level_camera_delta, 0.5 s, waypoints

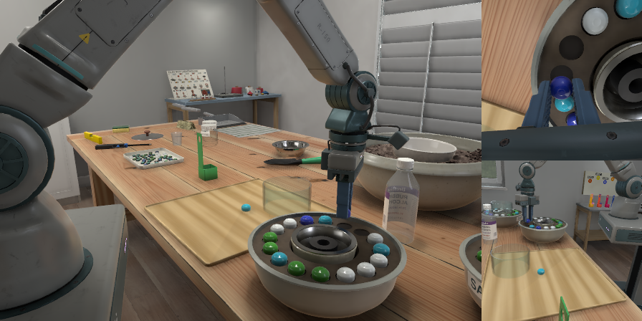R 193 279 640, 0 100 0, -44 0 -90, 23. Camera 398, -1 27 96, 100 2 0

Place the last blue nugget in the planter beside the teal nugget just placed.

R503523499500503500477
